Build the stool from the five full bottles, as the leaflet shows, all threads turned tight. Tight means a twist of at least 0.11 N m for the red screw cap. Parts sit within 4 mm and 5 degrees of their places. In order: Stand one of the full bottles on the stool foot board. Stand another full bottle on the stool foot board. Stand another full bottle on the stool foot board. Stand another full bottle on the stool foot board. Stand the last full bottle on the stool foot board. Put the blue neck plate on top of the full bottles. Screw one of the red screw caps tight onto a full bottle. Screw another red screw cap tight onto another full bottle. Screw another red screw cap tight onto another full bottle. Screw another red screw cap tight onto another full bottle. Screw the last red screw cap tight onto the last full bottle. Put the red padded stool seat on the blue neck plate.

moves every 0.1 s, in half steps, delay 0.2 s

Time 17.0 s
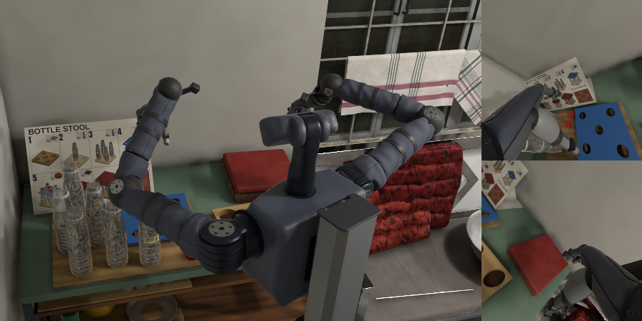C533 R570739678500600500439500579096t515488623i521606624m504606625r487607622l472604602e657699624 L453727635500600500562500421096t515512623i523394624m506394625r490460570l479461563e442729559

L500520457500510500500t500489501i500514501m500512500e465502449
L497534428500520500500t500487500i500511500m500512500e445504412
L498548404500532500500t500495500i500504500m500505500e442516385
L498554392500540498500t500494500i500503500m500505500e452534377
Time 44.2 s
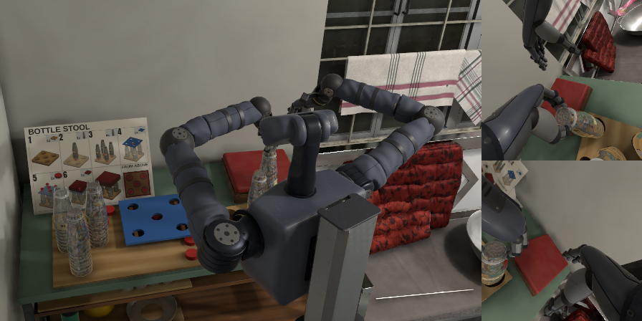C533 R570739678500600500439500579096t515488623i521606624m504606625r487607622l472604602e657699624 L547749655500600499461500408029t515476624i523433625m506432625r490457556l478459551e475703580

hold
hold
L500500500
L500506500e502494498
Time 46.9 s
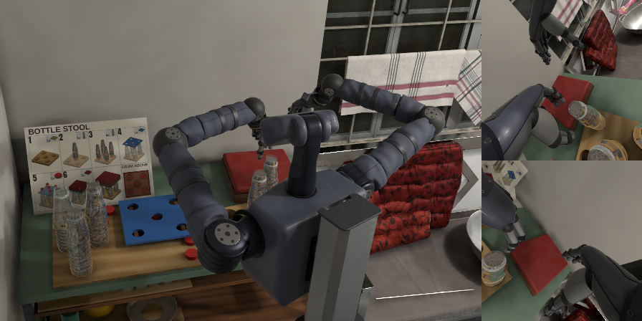C533 R570739678500600500439500579096t515488623i521606624m504606625r487607622l472604602e657699624 L533747650500600500465500406064t515493624i524414625m506414625r490459562l479460556e462701571

L382498458498490500500r500500502e424510427
L382498458498490500500e431512422
L382498458500490500500r500500501l500500501e439514422
L380498457500490502500e446516421
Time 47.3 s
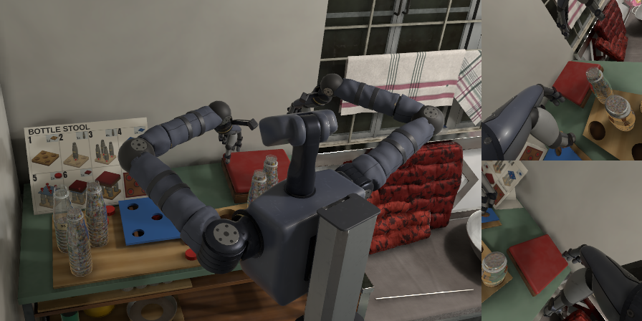C533 R570739678500600500439500579096t515488623i521606624m504606625r487607622l472604602e657699624 L506747641500600500472500404066t515494624i524413625m506413625r490460565l478460558e444703554

L380498457498490502500e452518420
L382500458498492500500e460518421
L382500458500492500500l501501501
L382498458500490500500
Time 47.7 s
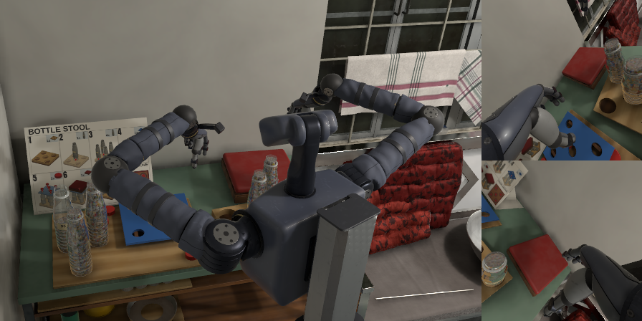C533 R570738678500600500439500579096t515488623i521606624m504606625r487607622l472604602e657699624 L479746632500600500479500402066t515494624i524413625m506413625r490459566l478460559e433707537

L380498457500490502500
L382498458498490502500e485514438
L382500458498490500500e489512441
L382498458500490500500e491514450
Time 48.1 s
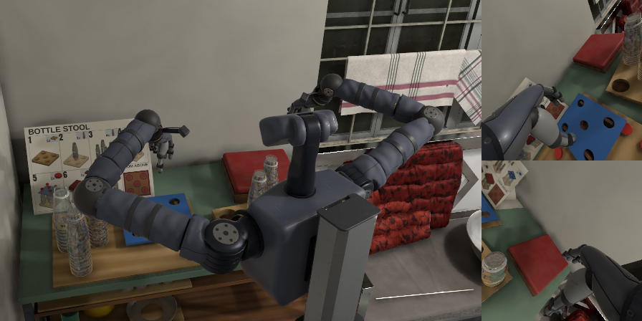C533 R570738678500600500439500579096t515488623i521606624m504606625r487607622l472604602e657699624 L453746623500600500486500401066t515494624i524413625m506413625r490460566l479461560e428712521

L382500458500490500500e494514458
L380502457500490502500
L385506460500490502500
L409512467500492500500
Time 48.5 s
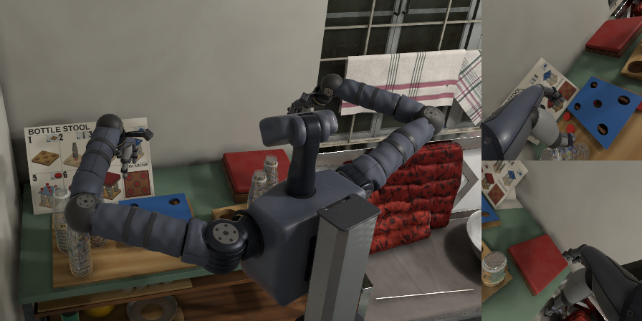C533 R570739678500600500439500579096t515488623i521606624m504606625r487607622l472604602e657699624 L427746614500600500494500400066t515494624i524413625m506413625r490460566l479461560e426715512

L437514478500494500500
L465508489
L491502496
hold
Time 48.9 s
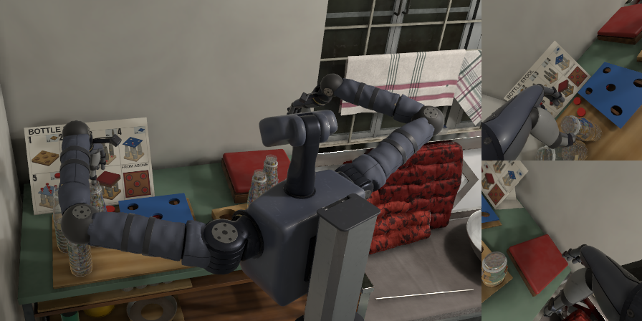C533 R570738678500600500439500579096t515488623i521606624m504606625r487607622l472604602e657699624 L408748608500600500499500400066t515494624i524413625m506413625r490460566l479461560e425718509

hold
L498524500t500495500i500505500m500504500
L496546499t500487500i500513500m500512500e499508492
L496544499i500513500m500512500e499508492
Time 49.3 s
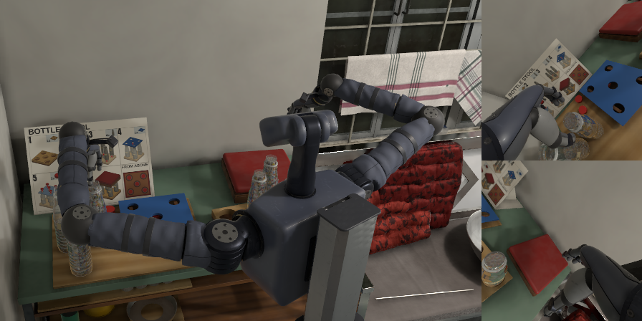C533 R570739678500600500439500579096t515488623i521606624m504606625r487607622l472604602e657699624 L408749608500600500499500400066t515494624i524413625m506413625r490460566l479461560e425719509

L498526500t500489500i500512500m500512500e499510496
L500514500t500490500i500510500m500511500
Lt500491500i500504500m500505500
L500500500t500502500m500504500
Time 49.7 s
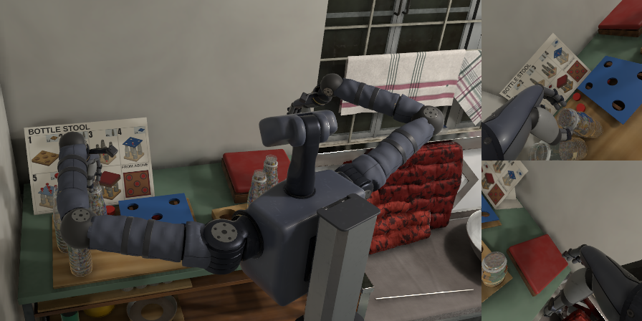C533 R570738678500600500439500579096t515488623i521606624m504606625r487607622l472604602e657699624 L407757607500600500499500400037t515480624i524429625m506428625r490460566l479461560e425720508

Lt502486496i499507498m500507497r500500499l500499499
Lt503470489i498516495m500514494r500500497l500500497
Lt505459483i497520493m500518492l501500497
Lt504462485r500500497l501500497
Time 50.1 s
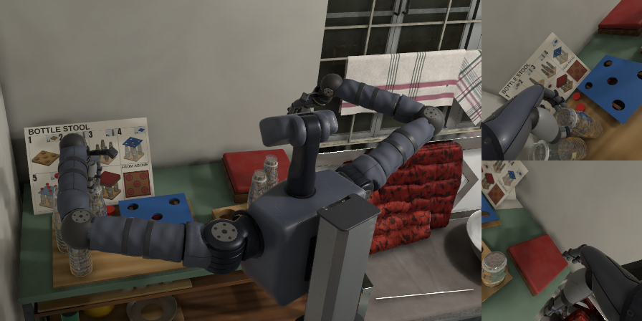C533 R570739678500600500439500579096t515488623i521606624m504606625r487607622l472604602e657699624 L407757607500600500499500400030t515477624i524432625m506432625r490460565l479461559e425720508

Li497521493m499519492r500500497l501499497
Lt503465486i498520494m499518493
Lt503468488i498518495m499516494r500500497l500500498
Lt502471490i498515496m500514495l500500498
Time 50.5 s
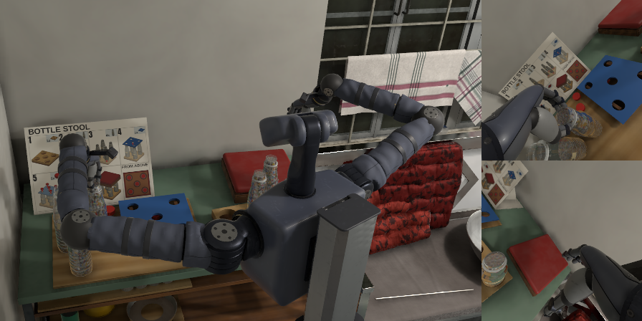C533 R570738678500600500439500579096t515488623i521606624m504606625r487607622l472604602e657699624 L407757607500600500499500400028t515476624i524432625m506432625r490460561l479460555e425720508

Lt502475492i498513496m500512495r500499497l500500498
Lt501478494i498512497m500511496l500499498
Lt501480494i498511497m499510496
Lt501482495i498510497m499509497r499499499l500499499
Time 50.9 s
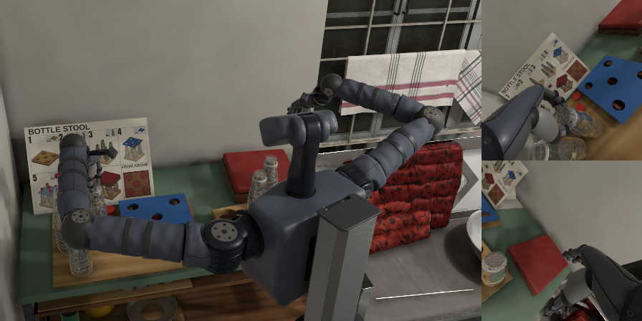C533 R570739678500600500439500579096t515488623i521606624m504606625r487607622l472604602e657699624 L407757608500600500499500400029t515476624i524432625m506432625r490459558l479460553e425720508

L500488500r499499499l500499499
L502474500t501480495m500510497
L502456500t501476493i499512497m500511496r500499499
L508446501t502474492i498513496m500512495
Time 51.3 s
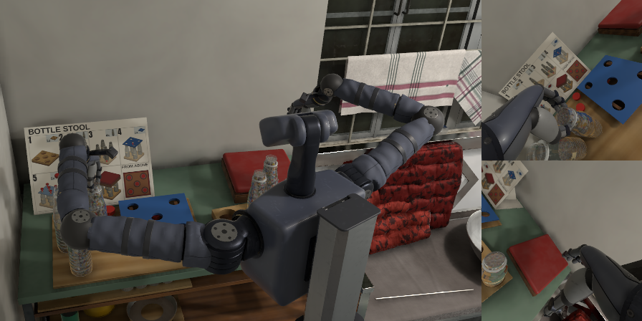C533 R570739678500600500439500579096t515488623i521606624m504606625r487607622l472604602e657699624 L407756607500600500499500400029t515477624i524432625m505432625r490458557l478459551e425720508

L539452511
L573466526t502474492
L593484534e503480515
L601494535e505478519
